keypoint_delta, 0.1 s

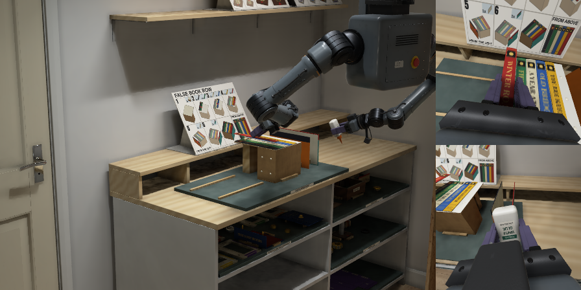R 545 703 3110, -76 37 54, 52 -16 84, 43. L 169 692 2977, -60 61 51, 67 4 74, 30. Base. Camera 911, 0 24 97, 100 0 0

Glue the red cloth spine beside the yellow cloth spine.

R500500500502498504497500496 L535500541497501494503500501 B500500500
